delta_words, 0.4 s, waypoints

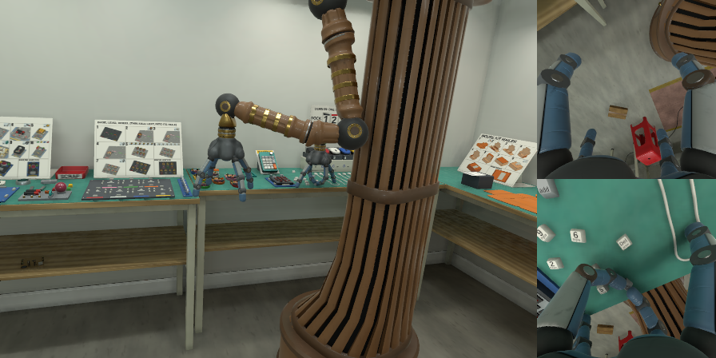R 284 488 1874, 0 100 -1, 56 -1 -83, 9, tips 0 -14 163, 127 0 171, 0 14 164, -127 0 171. L -128 362 1244, 0 100 0, 78 0 62, 195, tips 0 110 179, 110 0 179, 0 -110 179, -110 0 179. Base. Camera 1276, 2 25 97, 100 -7 0

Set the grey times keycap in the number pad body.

R left 23 up 33 away 3 cw 1 close 9t500503497i500500500m500494496r501500501 L right 0 B500500500
